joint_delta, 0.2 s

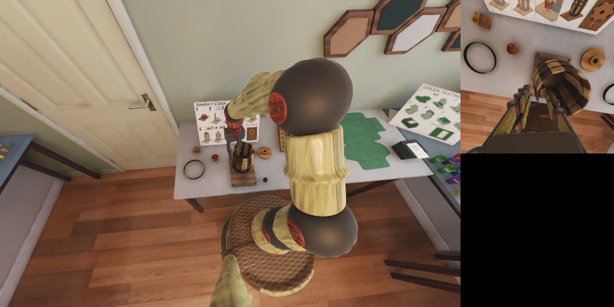R joints -5 -2 37 106 2 46 0, 442 40 212, -13 1 -99, 5 -100 -2, 34. Torso joints 271. Base. Camera 41 175 945, 48 -13 -87, -26 -97 0

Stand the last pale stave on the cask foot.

R500500500500501500499500 B500500500
